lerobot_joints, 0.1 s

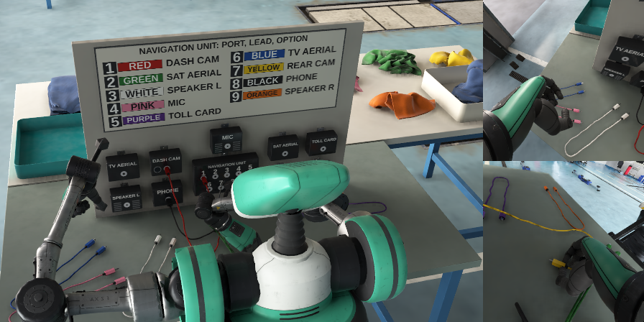R joints 91 -2 -105 63 -96 116 28, 490 -44 -1, 27 -27 -92, -70 -71 0, 2, tips 18 33 106, 18 58 107, 6 44 71, -10 40 63, -21 39 57. L joints 137 92 -104 117 -99 89 -98, 459 397 247, 11 -41 -91, -61 -74 26, 12, tips 17 -28 107, 17 -66 108, 6 -44 75, -10 -40 66, -22 -39 59. Torso joints 204. Base. Camera -829 367 1272, 79 -23 -57, -25 -97 3
{"right_j1.pos": 91.3, "right_j2.pos": -1.8, "right_j3.pos": -104.5, "right_j4.pos": 62.9, "right_j5.pos": -95.9, "right_j6.pos": 115.6, "right_j7.pos": 28.0, "right_grip.pos": 3, "right_thumb_x.pos": 17.8, "right_thumb_y.pos": 33.3, "right_thumb_z.pos": 105.8, "right_index_x.pos": 18.4, "right_index_y.pos": 57.8, "right_index_z.pos": 107.4, "right_middle_x.pos": 6.4, "right_middle_y.pos": 43.7, "right_middle_z.pos": 71.4, "right_ring_x.pos": -9.6, "right_ring_y.pos": 40.4, "right_ring_z.pos": 63.3, "right_little_x.pos": -20.9, "right_little_y.pos": 39.1, "right_little_z.pos": 57.0, "left_j1.pos": 136.6, "left_j2.pos": 92.5, "left_j3.pos": -103.6, "left_j4.pos": 116.7, "left_j5.pos": -98.7, "left_j6.pos": 89.3, "left_j7.pos": -97.6, "left_grip.pos": 12, "left_thumb_x.pos": 17.5, "left_thumb_y.pos": -27.9, "left_thumb_z.pos": 106.6, "left_index_x.pos": 17.4, "left_index_y.pos": -66.0, "left_index_z.pos": 107.5, "left_middle_x.pos": 6.3, "left_middle_y.pos": -43.6, "left_middle_z.pos": 74.7, "left_ring_x.pos": -10.1, "left_ring_y.pos": -40.5, "left_ring_z.pos": 66.2, "left_little_x.pos": -21.6, "left_little_y.pos": -38.9, "left_little_z.pos": 59.4, "t1.pos": 204.5, "forward.pos": 0.0, "left.pos": 0.0, "turn_left.pos": 0.0}

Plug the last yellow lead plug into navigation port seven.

{"right_j1.pos": 91.3, "right_j2.pos": -1.9, "right_j3.pos": -104.5, "right_j4.pos": 62.9, "right_j5.pos": -95.9, "right_j6.pos": 115.6, "right_j7.pos": 28.0, "right_grip.pos": 0, "right_thumb_x.pos": 18.5, "right_thumb_y.pos": 36.5, "right_thumb_z.pos": 104.6, "right_index_x.pos": 19.4, "right_index_y.pos": 52.7, "right_index_z.pos": 105.1, "right_middle_x.pos": 6.3, "right_middle_y.pos": 43.7, "right_middle_z.pos": 68.4, "right_ring_x.pos": -9.6, "right_ring_y.pos": 40.4, "right_ring_z.pos": 60.3, "right_little_x.pos": -20.9, "right_little_y.pos": 40.1, "right_little_z.pos": 55.0, "left_j1.pos": 136.6, "left_j2.pos": 92.5, "left_j3.pos": -103.6, "left_j4.pos": 116.7, "left_j5.pos": -98.7, "left_j6.pos": 89.3, "left_j7.pos": -97.6, "left_grip.pos": 12, "left_thumb_x.pos": 17.4, "left_thumb_y.pos": -27.5, "left_thumb_z.pos": 106.5, "left_index_x.pos": 16.8, "left_index_y.pos": -66.7, "left_index_z.pos": 107.3, "left_middle_x.pos": 6.2, "left_middle_y.pos": -43.3, "left_middle_z.pos": 75.1, "left_ring_x.pos": -10.1, "left_ring_y.pos": -40.5, "left_ring_z.pos": 66.0, "left_little_x.pos": -21.3, "left_little_y.pos": -39.4, "left_little_z.pos": 58.9, "t1.pos": 204.5, "forward.pos": 0.0, "left.pos": 0.0, "turn_left.pos": 0.0}
